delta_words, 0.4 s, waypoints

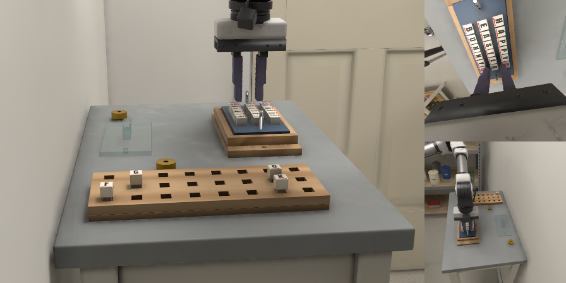R 60 248 1059, -1 100 0, -99 0 -11, 24. Base. Camera 1168, 0 30 95, 100 0 0

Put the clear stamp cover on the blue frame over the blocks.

R left 71 up 28 near 26 tipaway 0 open 6 B500500500
